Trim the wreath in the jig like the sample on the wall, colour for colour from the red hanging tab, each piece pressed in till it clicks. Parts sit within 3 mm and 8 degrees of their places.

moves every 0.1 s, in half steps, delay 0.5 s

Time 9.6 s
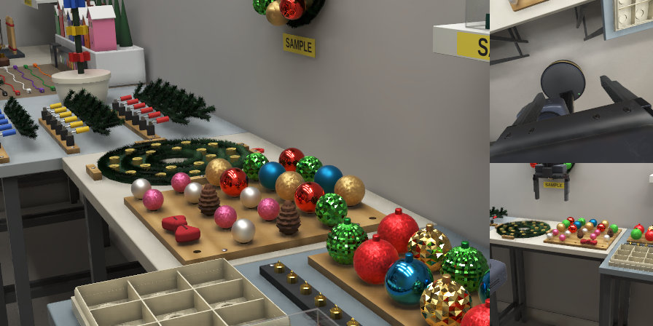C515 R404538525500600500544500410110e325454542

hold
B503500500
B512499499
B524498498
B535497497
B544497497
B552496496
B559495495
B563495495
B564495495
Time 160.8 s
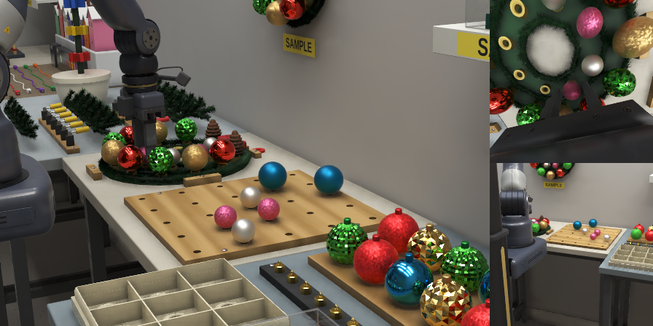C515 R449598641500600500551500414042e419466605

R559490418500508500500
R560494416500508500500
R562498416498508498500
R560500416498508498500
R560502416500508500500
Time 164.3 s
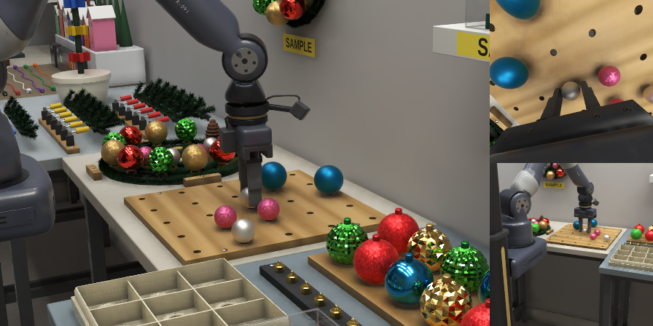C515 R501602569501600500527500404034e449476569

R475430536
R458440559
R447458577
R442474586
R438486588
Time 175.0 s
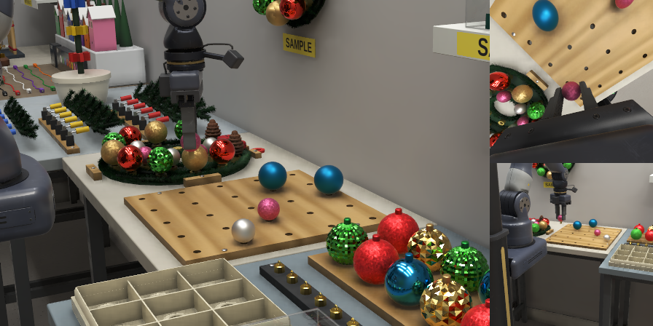C515 R475583592501600500500500400034e421460577

R468500596
R466500596
R466500596
R468502596
R468504594
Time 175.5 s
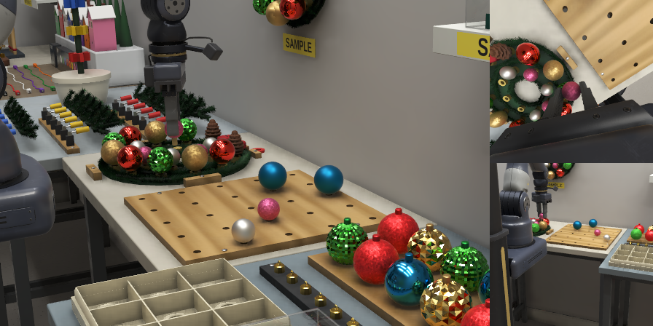C515 R465583621501600500500500400034e418461589

R468506594
R469512588
R471518579
R480524556
R489526532
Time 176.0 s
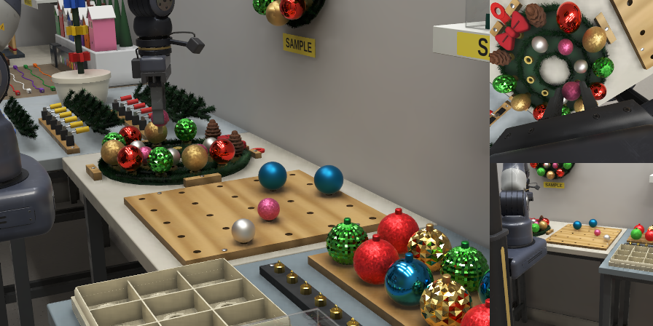C515 R455583648501600500500500400034e417464602

R494516515
R499504504
hold
hold
hold
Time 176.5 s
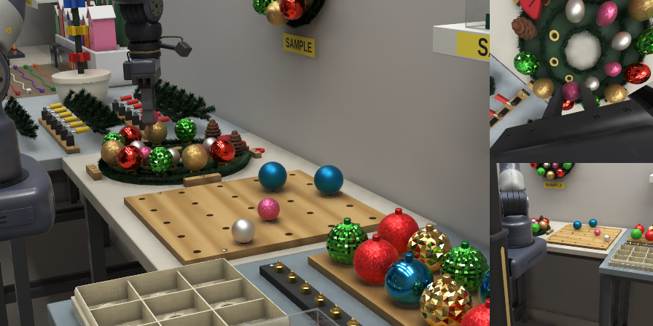C515 R449589667500600500500500400034e417471615

hold
R501498494
hold
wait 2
R500520498
R500542498
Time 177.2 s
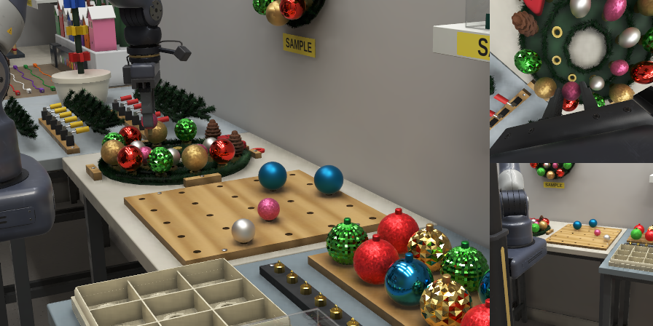C515 R449590667500600500500500400034e417471615

R500544498
R500534498
R500528498
R500524498
R500518498
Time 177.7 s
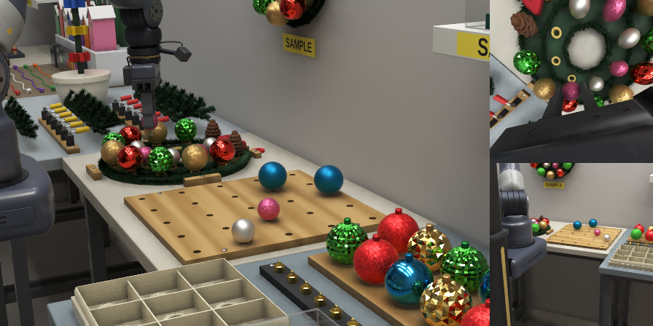C515 R449591667500600500500500400034e418472616

hold
R500496498
R500488498
hold
R499492496
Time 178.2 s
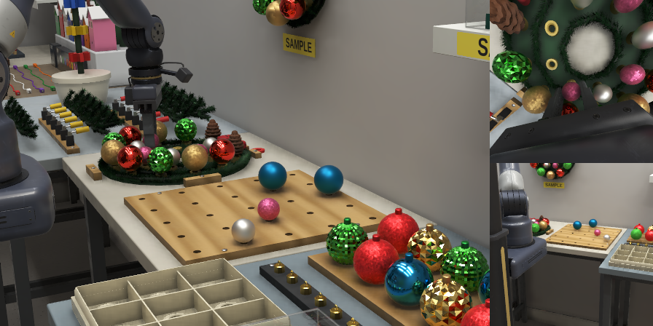C515 R449601667500600500500500400034e421476621

hold
hold
R500500498
R500504498498500500508
hold
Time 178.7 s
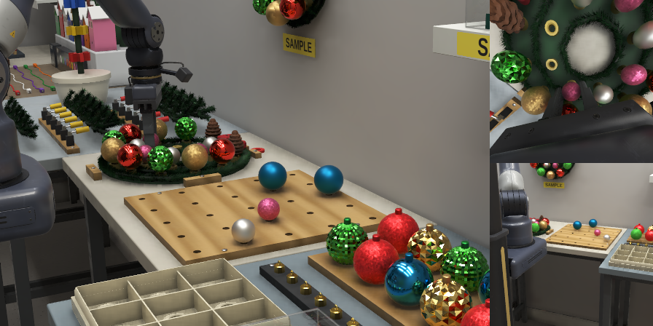C515 R449600667500600501500501400034e420476620

hold
hold
R500496498
R500480498
R501460494
R508444474500494500500
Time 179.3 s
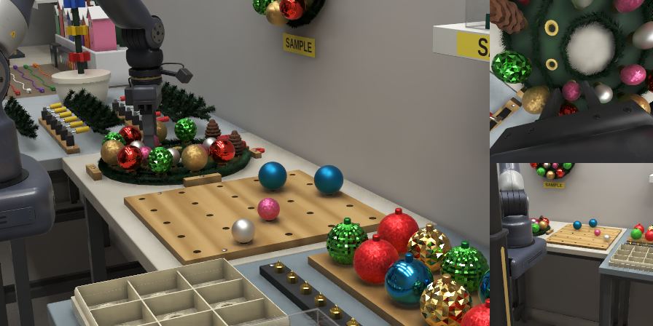C515 R449601667500600500501500400042e421476621

R517440451500490500500
R526452427500486500500
R531470410500484500505
R534482404500482500500
R534488402500482500500
R534494402500482498500
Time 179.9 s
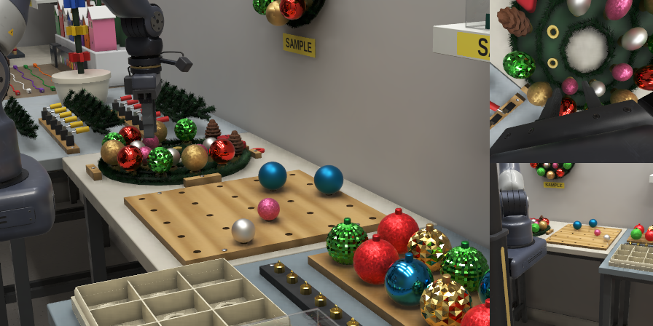C515 R449593665500600500502500400042e419472616

R534498404500482498500
R536500402498482500500
R536500402498482500500
R534498404500482500500
R534498402500482498500
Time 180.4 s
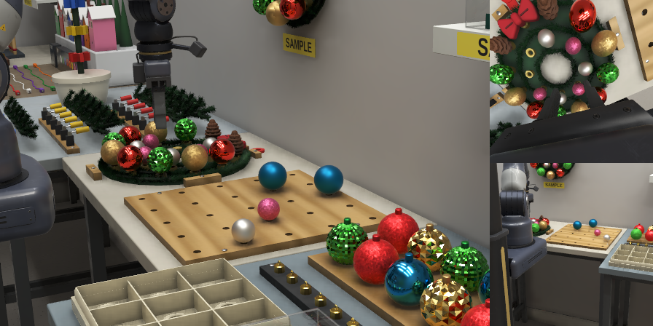C515 R459585639500600501519501402047e418463597

R536500402498482498500
R534500404498482500500
R534500404498482500500
R536500404498482500500
R536500404498482500500
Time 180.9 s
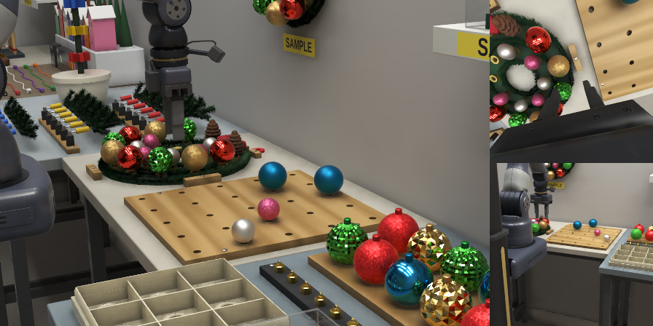C515 R467585615500600501534501406047e420461587

R536500402500482498500
R536498402500482498500
R536500404498482500500
R536500404498482500500
R536500402498482500500
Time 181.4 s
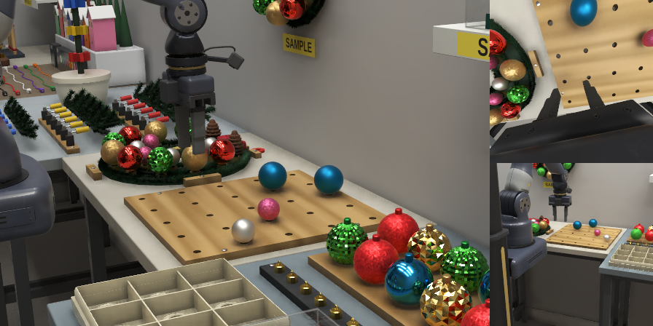C515 R477585588500600500550500414047e424461577

R536500404498482498500
R534502404500482498500
R533504410500482500500
R530508419498482500500
R523512436498486498500
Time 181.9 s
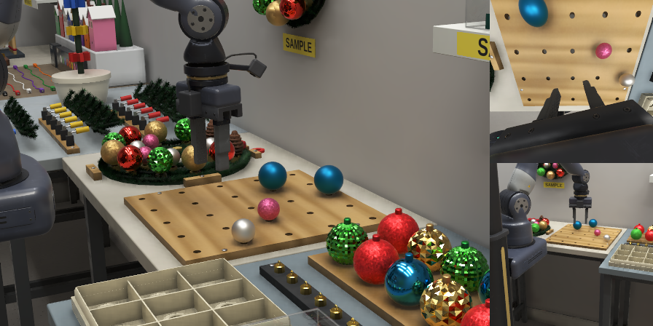C515 R487585558500600500566500425047e431464564

R516512455500490498500
R507508477500494500500
hold
hold
R500498502
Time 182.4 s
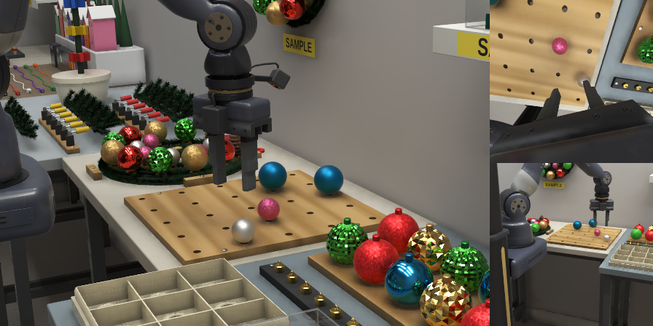C515 R496587534500600500578500437047e438470553

R500504502
R500528500
R498552500
R500556500
R500546500
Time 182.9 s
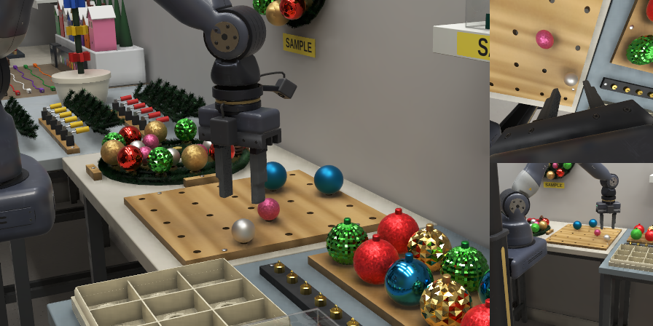C515 R498588530500600500580500440047e440471551

R498530500
R498516500
hold
hold
R498498502500500500484
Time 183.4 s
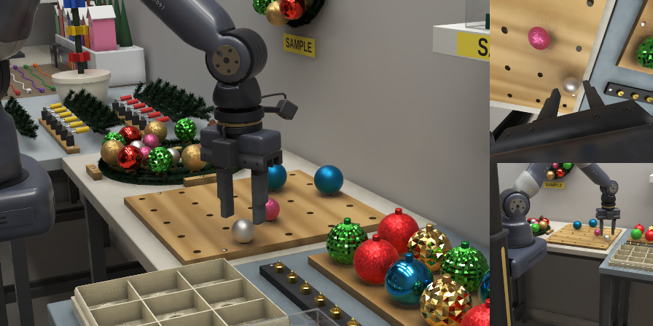C515 R498599530500600500580500440047e446476549

hold
hold
hold
R498496500
R498478500
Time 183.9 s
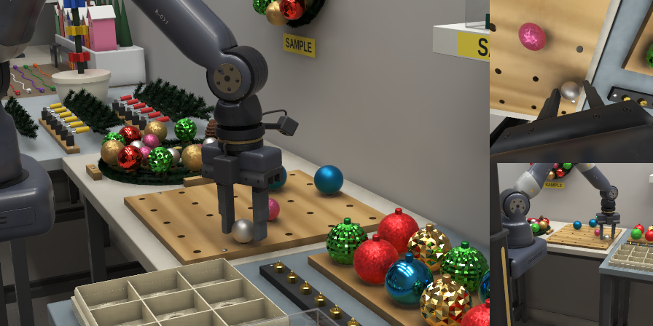C515 R498602530500600500580500440047e447477548

R498456502
R496436517
R490424538
R481434563
R476452584
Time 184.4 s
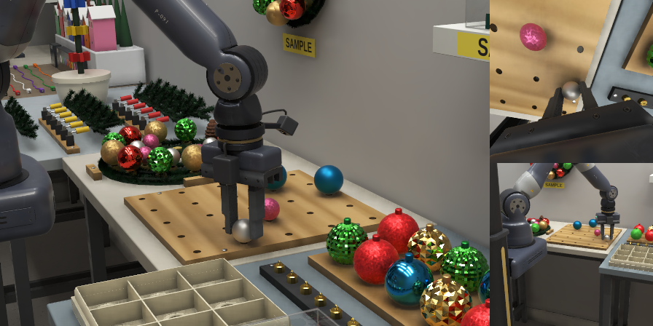C515 R498601530500600500580500440034e446476549

R474468599500500500500
R473480601
R473490603
R473496605
R473498603
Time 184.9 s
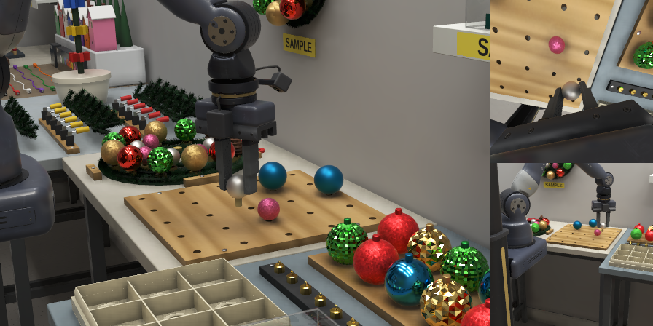C515 R495584540500600500580500440034e434466558

R473500603
R473500603
R473500603
R473500603
R473500603
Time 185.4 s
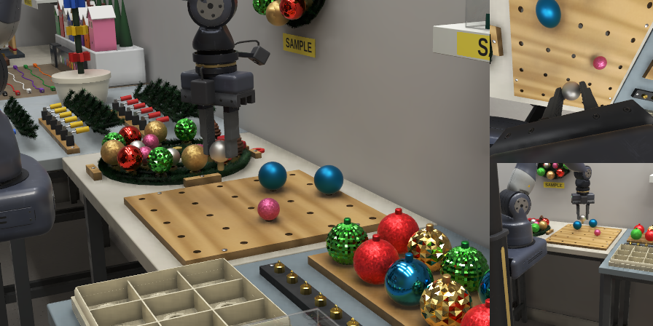C515 R488580569501600499580499440034e427462571

R475500603
R475500603
R473500605
R473500603
R475498603
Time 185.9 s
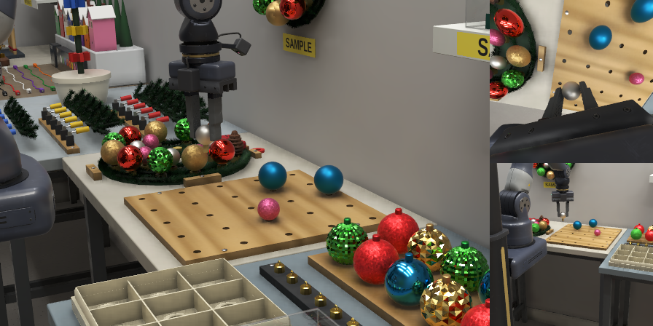C515 R481580598501600499580499440034e423461581

R473500605
R473500603
R475502601
R475506601
R475510601
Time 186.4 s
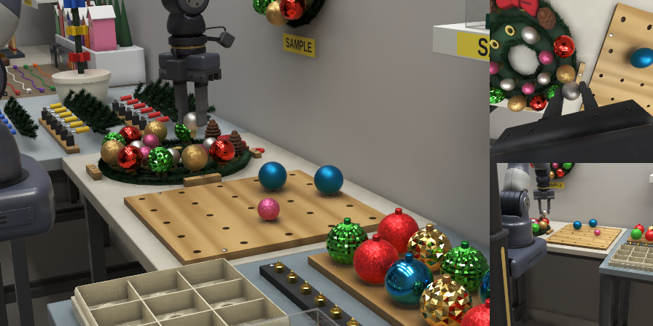C515 R473581627501600500580499440034e423463594

R476518595
R478524582
R484532557
R492532529
R496520511
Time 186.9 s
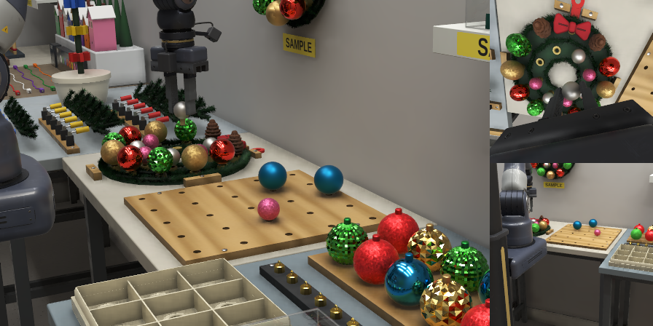C515 R467581653501600500580499440034e423468605

hold
R499500496
hold
R500502498
R500520498
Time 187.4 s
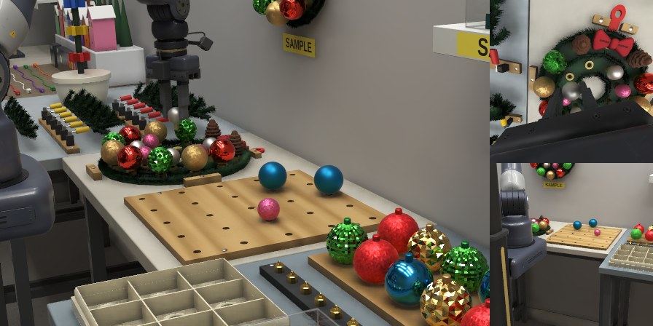C515 R462589672500600500580500440034e424476619

R500538498
R500540498
R499534496
R500528498
R500526498
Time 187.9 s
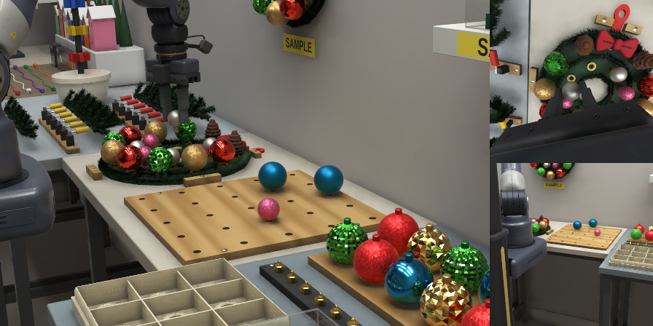C515 R462591673500600500580500440034e425478620

R500516498
hold
R500500498
R500492498
R500490498
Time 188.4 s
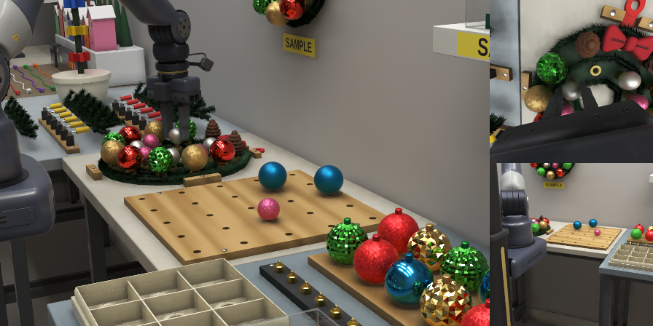C515 R462600673500600500580500440034e427481623

hold
R500494498
hold
hold
R500500498
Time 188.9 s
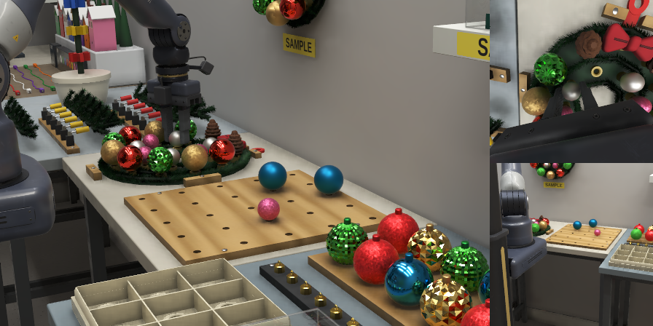C515 R462601673501600500580500440034e427482623

R500504498500500500508
hold
hold
hold
R500496498
R500478498
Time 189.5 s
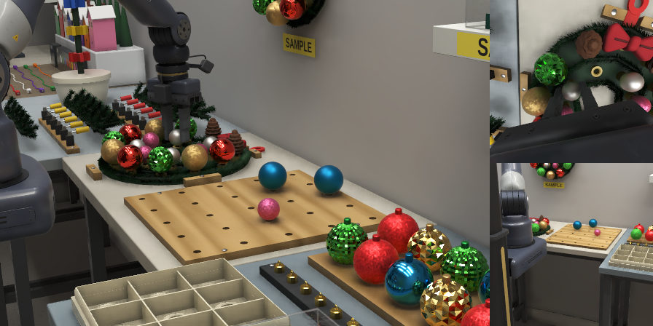C515 R462600673501600500580500440034e427482623

R501458494
R510444472
R518440445500502500500
R527452423500506500500
R533470408500506500505
R538482401500506500500
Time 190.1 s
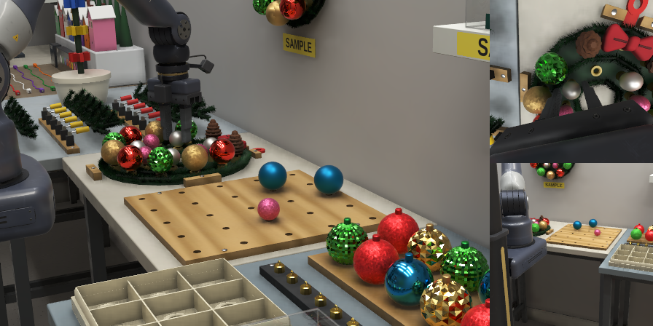C515 R462599673500600500580500440042e427481623

R537490399500506500500
R537496399498506500500
R537498399498506500500
R537498399500506500500
R537498397500506498500
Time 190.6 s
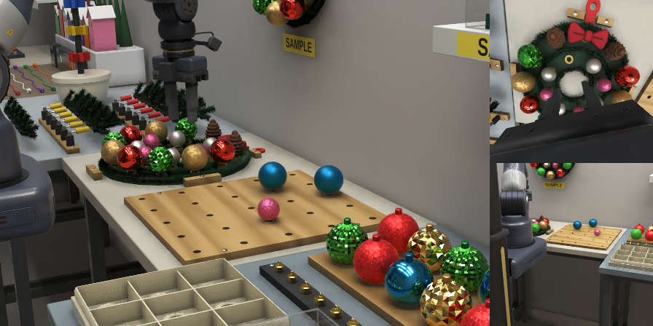C515 R468586657501600501578500437043e425471609

R537500399498506498500
R538500401498506500500
R538498401500506500500
R538498401500506500500
R538498401498506500500
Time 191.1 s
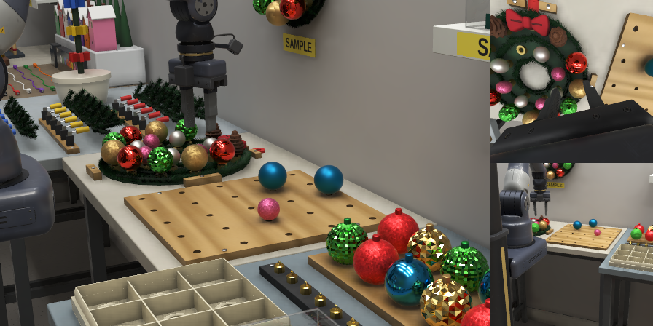C515 R478585630500600501574500433047e428467595

R537500399498506498500
R537500399500506498500
R537500399500506500500
R538500401498506500500
R538502401498508498500
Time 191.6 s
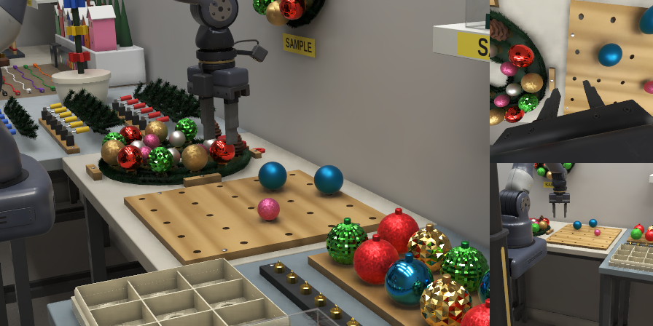C515 R489585602500600501570500429047e432466583

R534504406
R532506414500506500500
R525510436500506500500
R518514455
R507508477498502500500
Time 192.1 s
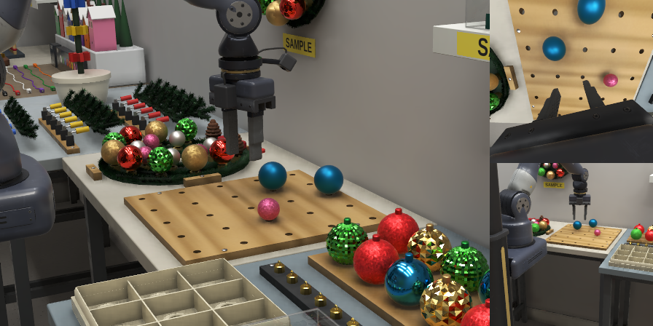C515 R501585572500600500565500424047e439469569

R501502494
hold
hold
hold
hold
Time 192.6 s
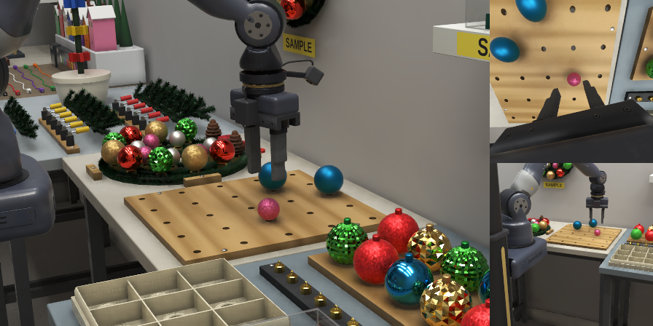C515 R507588554500600500562500422047e444472562

hold
R496498503
hold
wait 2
R500530500
R500556500
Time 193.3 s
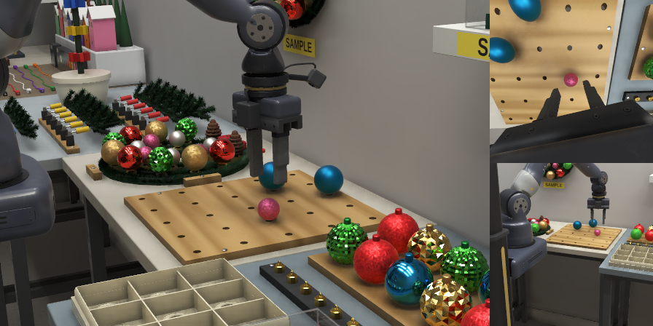C515 R508588553500600500562500421047e445473562

R498558500
R498546500
R498530500
R500516500
hold
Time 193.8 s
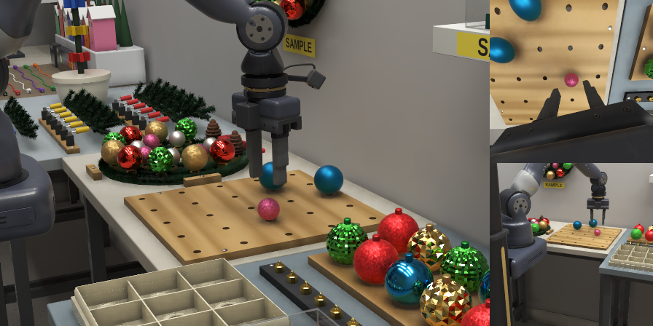C515 R507591553500600500562500421047e446474562

hold
R498498498500500498484
hold
hold
hold
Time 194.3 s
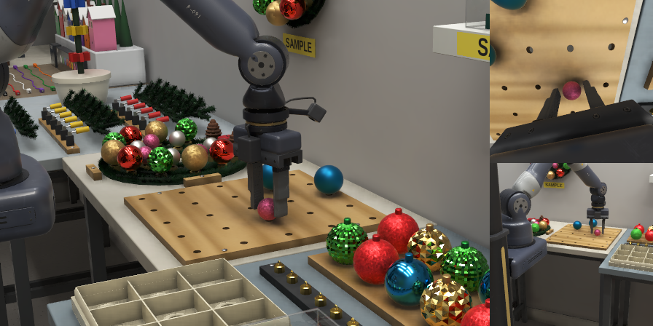C515 R507602554500600500562500421047e452479561

R500496500
R500478500
R498458502
R492436517
R489426534
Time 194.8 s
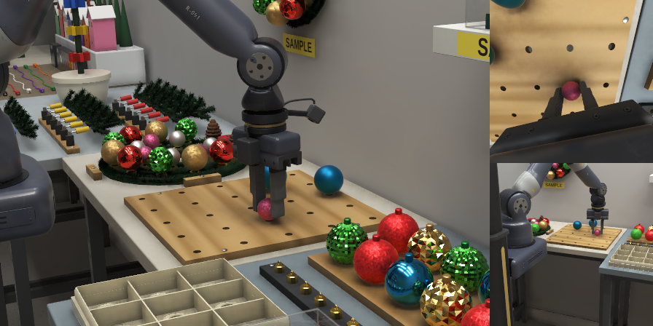C515 R507602553501600499562499421034e452479561

R483434559
R476450581
R472468593
R470480596
R470490598
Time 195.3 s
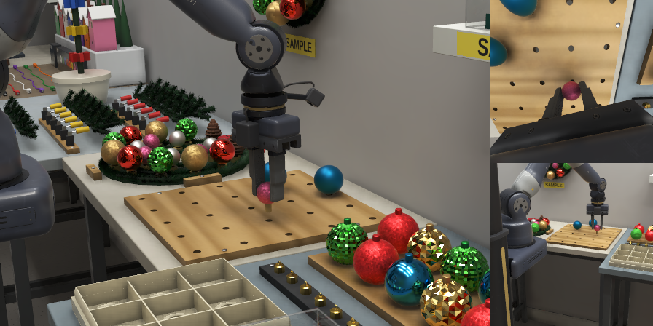C515 R507591556501600499561499421034e444472564

R470494599
R470498598
R470498598
R470498598
R470500599
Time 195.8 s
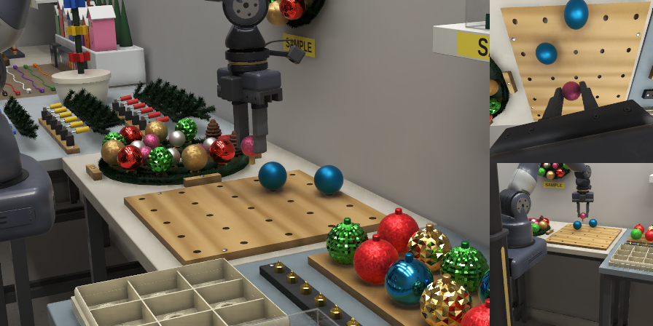C515 R500581579501600499562499421034e435466575

R472500599
R472498597
R470498598
R470500598
R472500599
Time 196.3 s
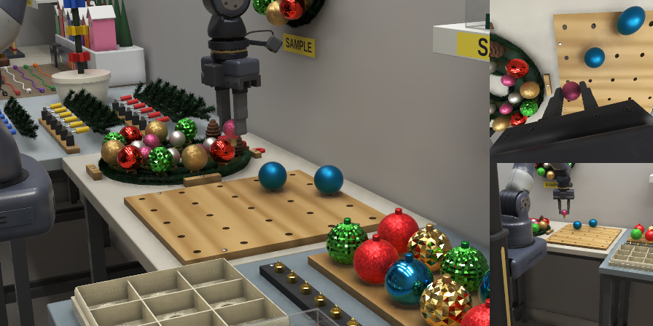C515 R492581607501600499561499421034e432466587

R472502597
R470506598
R472510595
R473518589
R477526576
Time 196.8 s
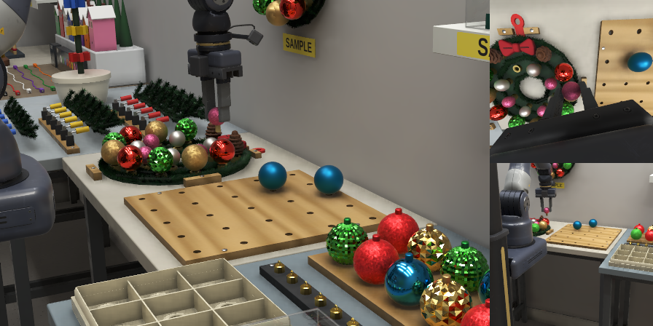C515 R485581632501600499562499421034e430468596

R484530553
R490532530
R496520511
hold
hold
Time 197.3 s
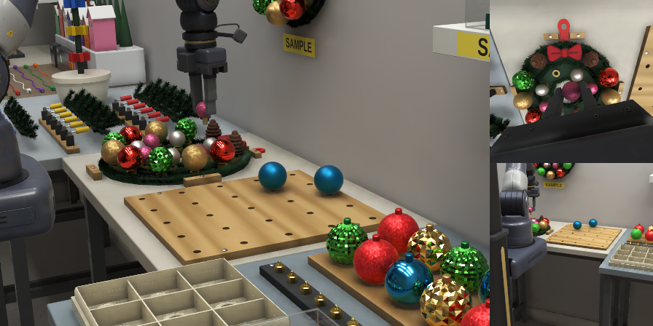C515 R477584662501600499562499421034e430476613

hold
hold
R501498496
hold
R499498496
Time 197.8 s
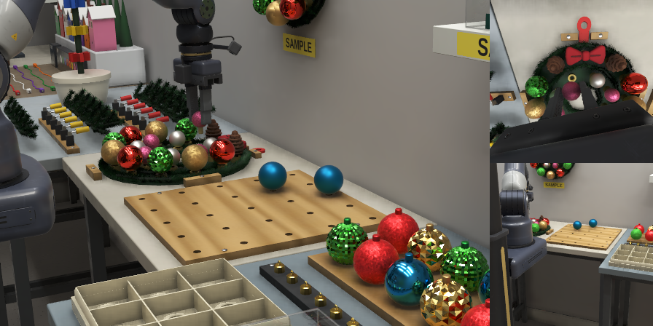C515 R475590668501600500562499421034e431479617

hold
hold
R500498498
R500510498
R502530498
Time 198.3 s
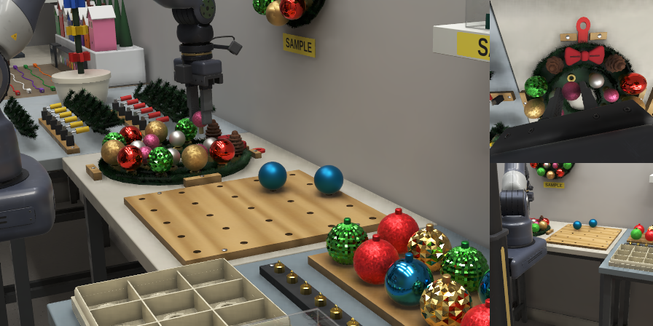C515 R475590667501600500562499421034e431479617

R502542498
R500538498
R498530498
R498526498
R499520496
R500510498
R499502496
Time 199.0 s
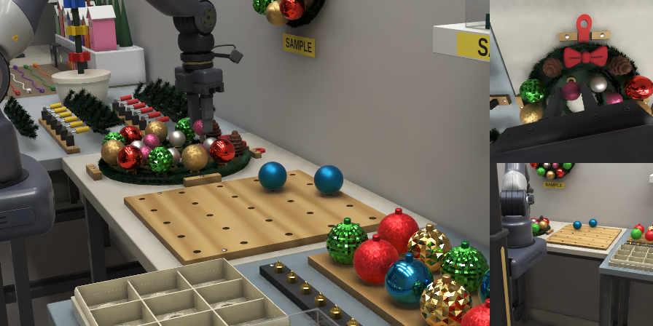C515 R476597667501600500562499421034e433482620

R499494496
R499488496
R500488498500500500500
hold
hold
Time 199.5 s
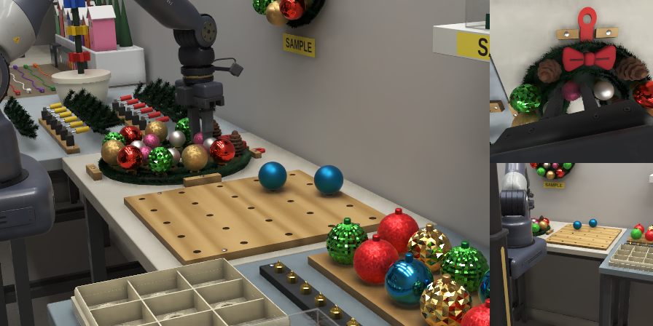C515 R475601667501600500562500421034e434484621

R500500498
R500504498500500500510
R500502498500500500508
hold
hold
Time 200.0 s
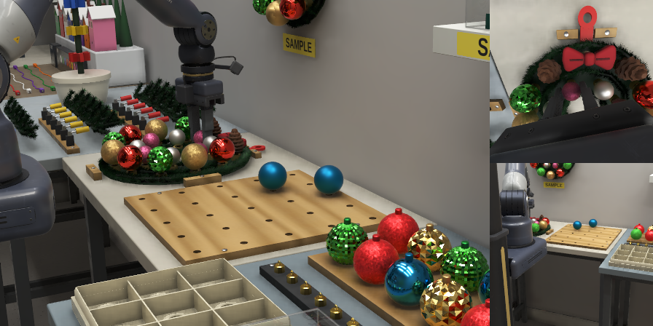C515 R475600667501600500562500421034e434483620

R500496498
R500480498
R500458498
R497432494
R494418489500502500540
R486414474500516500540
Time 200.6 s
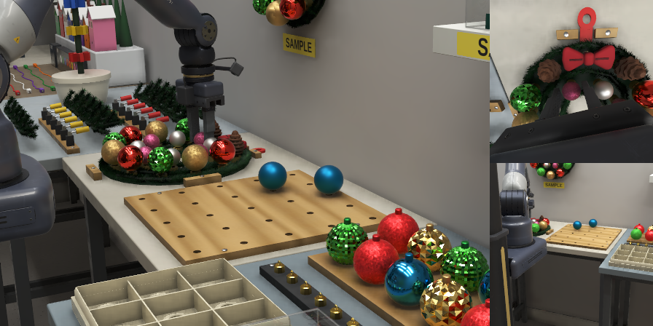C515 R475601667500600500562500421042e434484621

R477418457500530500540
R469428440500534500540
R463440431500530500540
R460452425500518500536
R460458421
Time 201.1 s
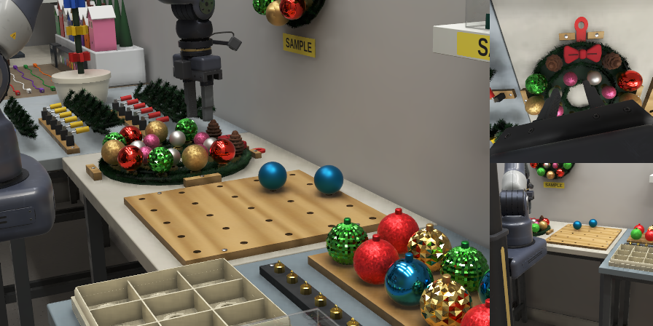C515 R474583665501600500557500418056e428474613

R457464417
R455468416
R455472418
R460476421498500502500
R466482434
